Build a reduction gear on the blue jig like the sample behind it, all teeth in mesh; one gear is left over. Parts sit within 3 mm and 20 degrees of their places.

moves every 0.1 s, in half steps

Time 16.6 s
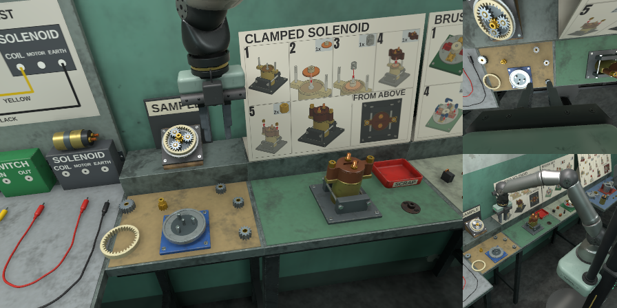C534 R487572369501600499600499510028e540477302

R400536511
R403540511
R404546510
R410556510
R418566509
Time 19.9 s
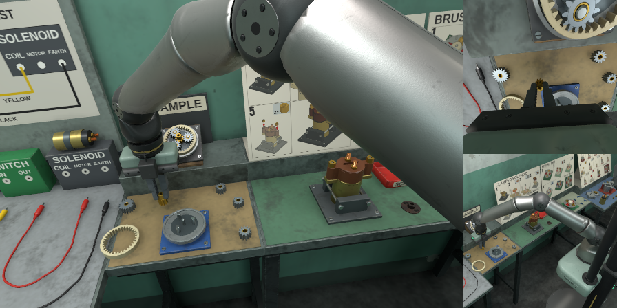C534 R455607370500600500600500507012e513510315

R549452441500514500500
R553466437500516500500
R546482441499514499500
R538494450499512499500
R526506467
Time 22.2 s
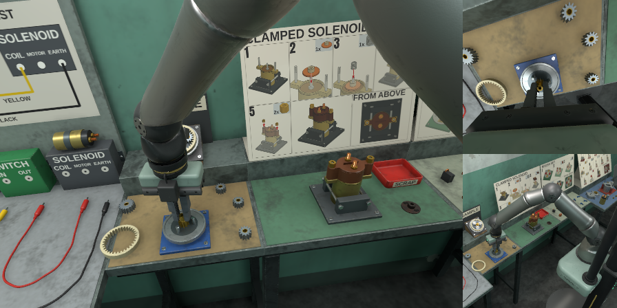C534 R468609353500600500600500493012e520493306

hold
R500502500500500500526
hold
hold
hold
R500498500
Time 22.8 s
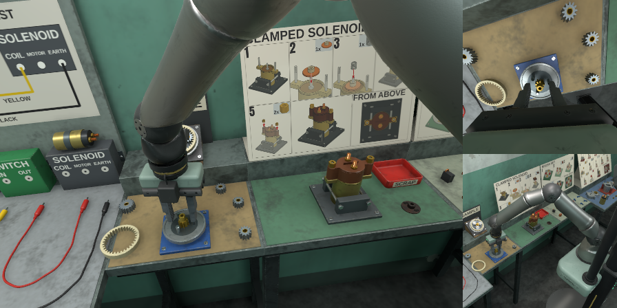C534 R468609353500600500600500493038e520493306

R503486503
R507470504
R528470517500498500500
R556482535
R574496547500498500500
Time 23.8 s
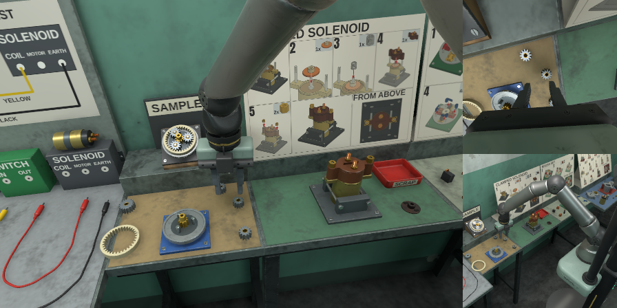C534 R494607370500600500600500496038e534490314

R524524515
R509522506
R501514501
R500506500
hold
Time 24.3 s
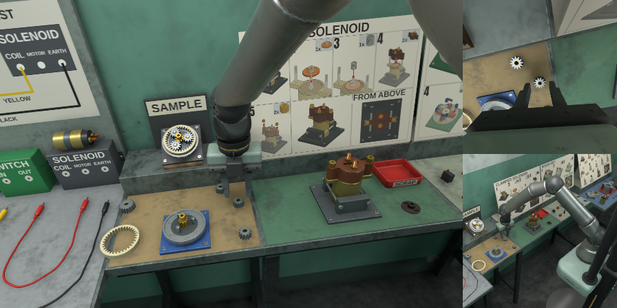C534 R497612372500600500600500497038e534492316

hold
R500516500
R500532500
R499534499
R499524499
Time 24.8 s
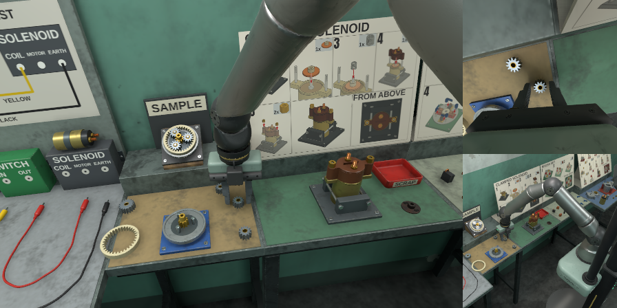C534 R497618372500600500600500497038e533495318

R501512499
hold
R500500500
hold
R500500500500500500477
R500500500
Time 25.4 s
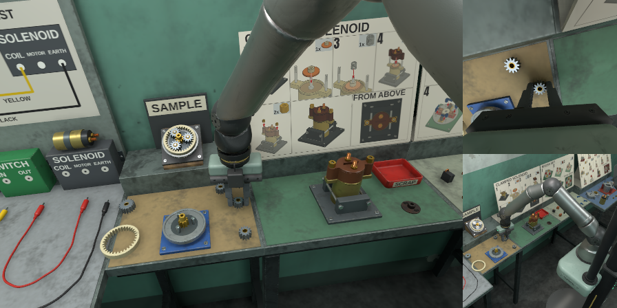C534 R497619372500600500600500497026e533496319

hold
hold
R500496500
R500480500
R497460497
R490438493499502501500
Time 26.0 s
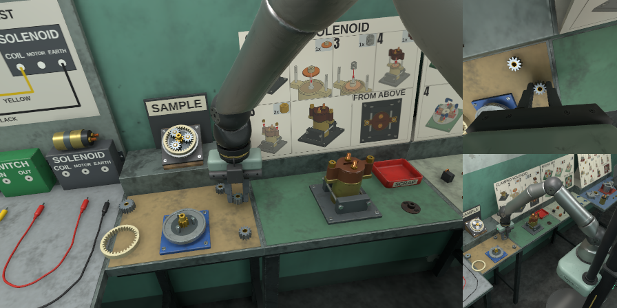C534 R497614372500600500600500497026e533493317

R481424487499506501500
R464426474500510500500
R447438460500514500500
R433458451500516500500
R426474447500520500500
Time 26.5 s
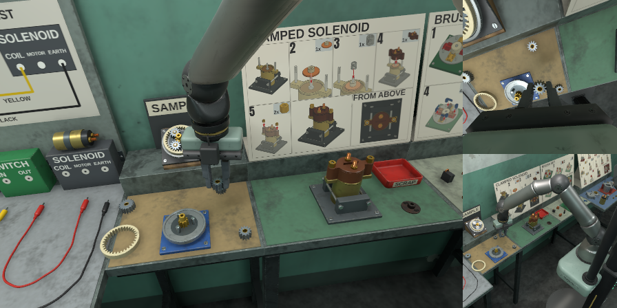C534 R488598365499600500599501488026e531484306

R423484444499520499500
R426492447500518500500
R437516455500516500500
R453538465500512500500
R473548479500508500500
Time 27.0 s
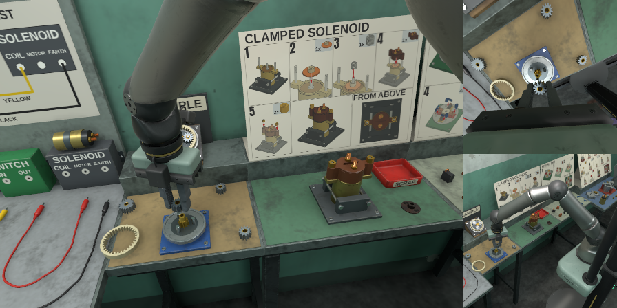C534 R468598350500600500596500471026e521487300

R489544492
R496536499
R499524499
R500510500
hold
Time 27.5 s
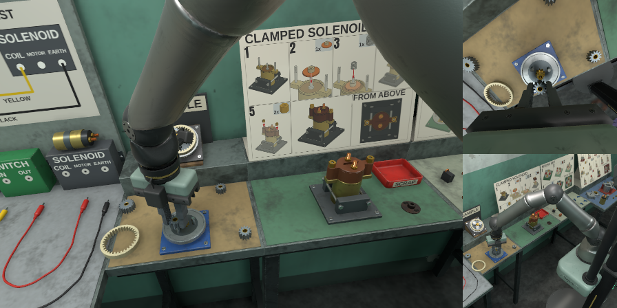C534 R466607348500600500595500469026e517491301

R500500500
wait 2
R501502501
R503504500
R500506500
R500508500
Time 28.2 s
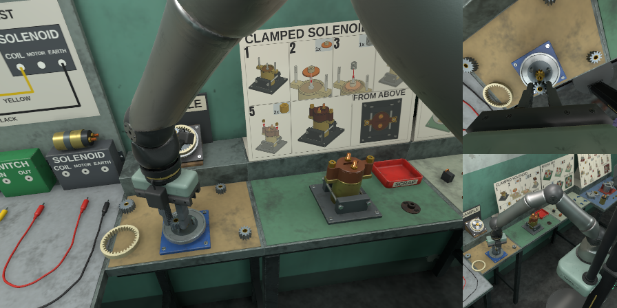C534 R466608349500600500595500469026e517491302

R500512500
R500512500
R500510500
R500510500
R500510500
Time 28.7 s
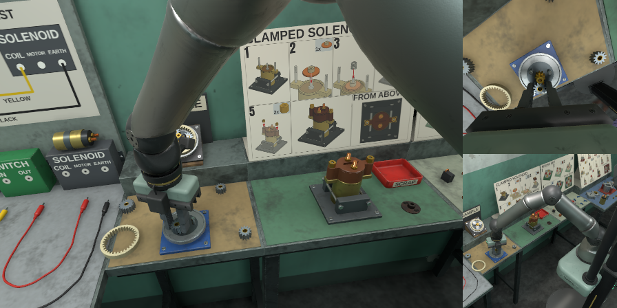C534 R466611349500600500595500469026e516493302

R500510500
R500508500
R500506500
R500502500
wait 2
R500500500499500501513
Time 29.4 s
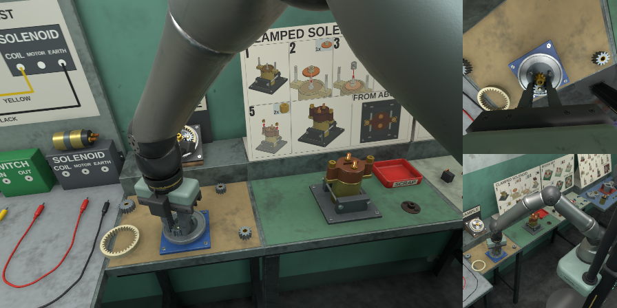C534 R466613349500600500595500469026e515494303

hold
hold
hold
R501492501
R503472503
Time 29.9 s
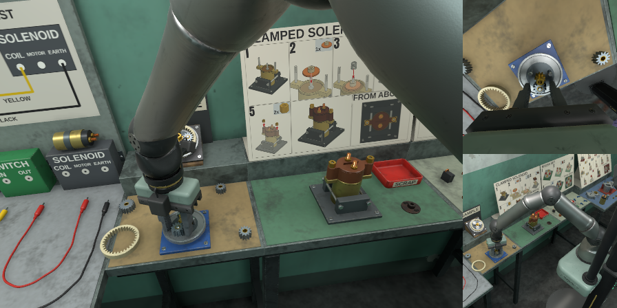C534 R466612349500600499595500469039e516493303

R510462515500494500500
R525464544500480500500
R538478567500472500500
R543490576500468500500
R545498577500466500500
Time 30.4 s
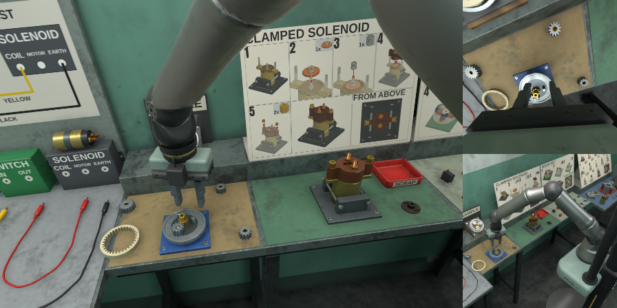C534 R473605362500600500599500488039e523492309

R545500577500466500500
R543502573500468500500
R539506569501470499500
R533514558501476499500
R525524544501482501500
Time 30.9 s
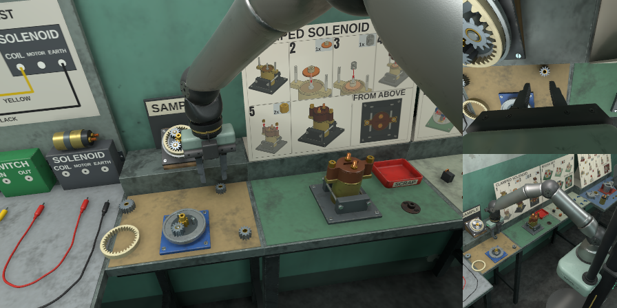C534 R485606381500600500599500517039e530499320

R516528527501488501500
R506526511
R501518501
R500508500500500500500
hold
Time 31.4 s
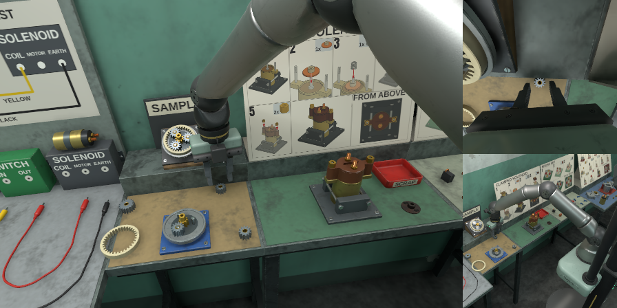C534 R487612385500600500597500522039e531503324

hold
hold
R500516500
R500532500
R500534500
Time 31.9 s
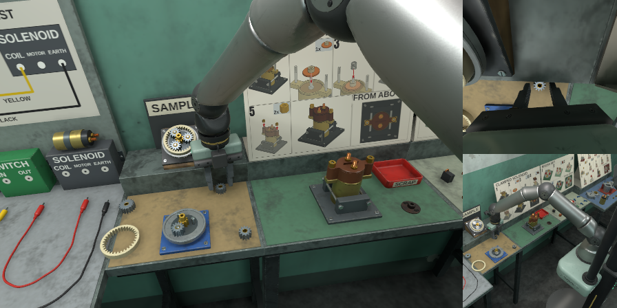C534 R487617385500600500597500522039e531505325

R500524500
R500512500
R500504500
hold
hold
R500500500500500500476
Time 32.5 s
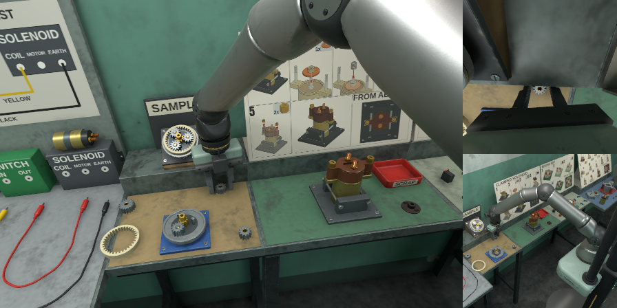C534 R487619385500600500597500522039e530507326

hold
hold
hold
R496490496500498500500
R490472490500494500500
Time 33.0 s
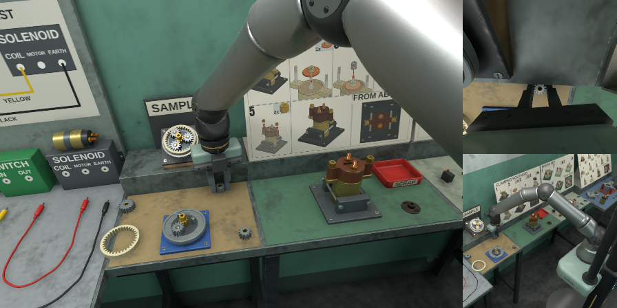C534 R486617384500600500597500524026e530506325

R477456472500486500500
R460448450500474500500
R448446436500468500500
R444450429499464499500
R445456430499464499500
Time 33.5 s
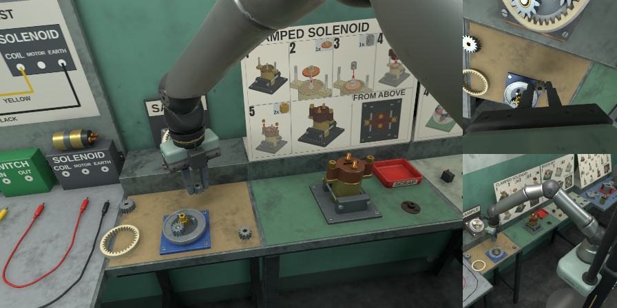C534 R474603368500600500587500550026e528496316

R447466434500468500500
R457490447500474500500
R470522462500482500500
R483536480500488500500
R496532493
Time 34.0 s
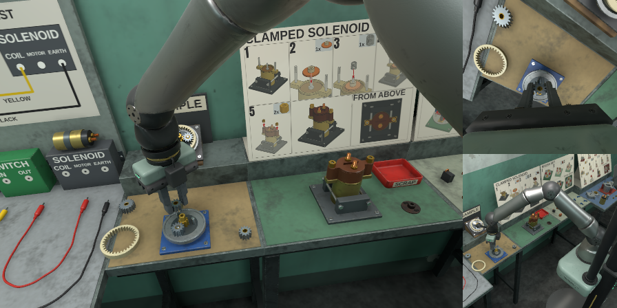C534 R465606358500600500576500565026e524495312

R499520499
R500508500
hold
hold
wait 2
R500502500500502500500
